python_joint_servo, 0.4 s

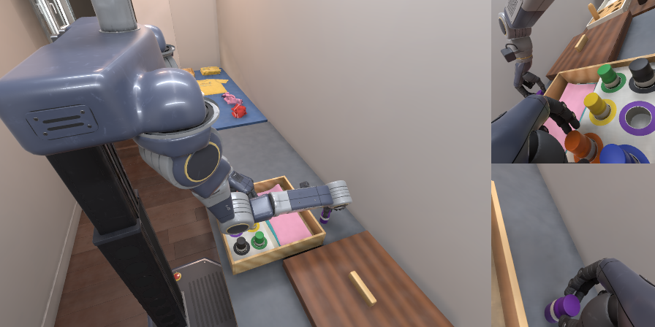R joints -25 26 37 66 14 -62 -54, 559 -118 59, 0 0 -100, 79 61 0, 23, tips 15 28 124, 24 66 125, 6 65 125, -10 40 63, -21 39 56. L joints -60 -31 10 114 -1 -37 9, 272 5 94, 11 -13 -99, -69 71 -17, 42, tips 15 -18 124, 23 -75 125, 6 -75 125, -10 -40 66, -21 -39 59. Torso joints 722. Base. Camera 64 -524 750, 29 72 -63, 93 -38 -1
right.servo_j([-0.441, 0.450, 0.654, 1.145, 0.242, -1.086, -0.946])
right.gripper.move(0.023)
right.move_thumb(0.015, 0.028, 0.124)
right.move_index(0.024, 0.066, 0.125)
right.move_middle(0.006, 0.065, 0.125)
right.move_ring(-0.010, 0.040, 0.063)
right.move_little(-0.021, 0.039, 0.056)
left.servo_j([-1.053, -0.539, 0.174, 1.983, -0.019, -0.638, 0.154])
left.gripper.move(0.042)
left.move_thumb(0.015, -0.018, 0.124)
left.move_index(0.023, -0.075, 0.125)
left.move_middle(0.006, -0.075, 0.125)
left.move_ring(-0.010, -0.040, 0.066)
left.move_little(-0.021, -0.039, 0.059)
torso.move(0.722)
base.move(0.000, 0.000, 0.000)

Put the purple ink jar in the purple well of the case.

right.servo_j([-0.444, 0.451, 0.651, 1.169, 0.236, -1.108, -0.931])
right.gripper.move(0.007)
right.move_thumb(0.015, 0.037, 0.122)
right.move_index(0.023, 0.061, 0.124)
right.move_middle(0.006, 0.061, 0.124)
right.move_ring(-0.010, 0.040, 0.058)
right.move_little(-0.021, 0.040, 0.053)
left.servo_j([-1.052, -0.541, 0.173, 2.001, -0.018, -0.654, 0.153])
left.gripper.move(0.041)
left.move_little(-0.021, -0.039, 0.060)
